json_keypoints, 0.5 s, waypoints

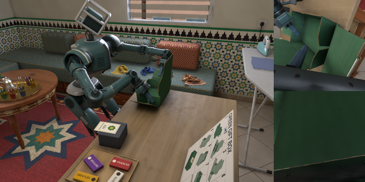R 526 -121 41, 71 -4 -71, 4 100 0, 2. L 494 148 87, -2 -79 -61, 0 61 -79, 57. Base. Camera 892 -1222 725, -35 81 -47, 92 39 -2
{"right": {"points": [441.5, -116.3, 126.0, 525.8, -131.7, 41.2, 526.8, -109.4, 41.1]}, "left": {"points": [496.1, 243.5, 160.0, 494.0, 171.9, 56.2, 493.8, 124.8, 117.5]}, "base": [0.0, 0.0, 0.000]}

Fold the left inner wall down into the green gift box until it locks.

{"right": {"points": [440.2, -114.8, 122.4, 525.2, -127.5, 38.0, 525.8, -107.5, 38.0]}, "left": {"points": [494.6, 177.6, 187.6, 493.4, 147.1, 65.3, 492.8, 81.4, 106.1]}, "base": [0.0, -0.2, 0.000]}
